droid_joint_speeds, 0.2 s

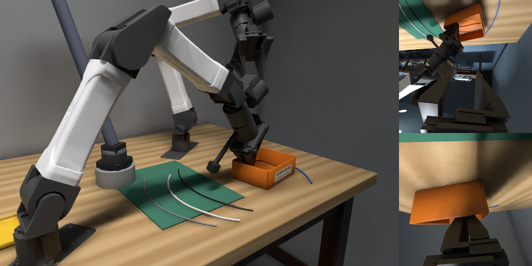R joints 58 32 90 20 84 -8, 326 141 29, 24 57 -78, -92 38 -1, 2. L joints -6 -18 94 79 54 -56, 302 256 255, 41 -55 -73, 83 55 6, 49. Camera 434 -605 324, -31 91 -26, 95 32 1

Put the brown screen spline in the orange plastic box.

[0.02, 0.12, -0.02, -0.04, 0.03, 0.03, 0.98, 0.00, 0.00, 0.00, 0.00, 0.00, 0.00, 0.34]
